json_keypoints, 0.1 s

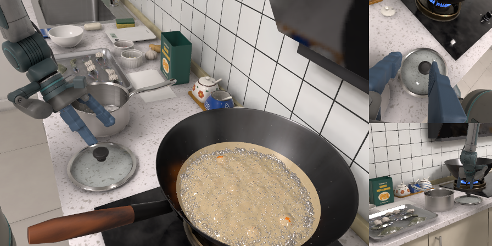R 345 -214 962, -7 -61 -79, -99 15 -2, 62. Camera -142 -592 1470, 76 23 -61, 32 -94 6
{"arm": {"points": [353.4, -140.5, 1056.1, 385.2, -220.2, 962.8, 304.1, -208.1, 960.8]}}

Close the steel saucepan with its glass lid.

{"arm": {"points": [345.4, -134.8, 1053.8, 375.2, -213.9, 959.2, 294.2, -201.2, 958.6]}}
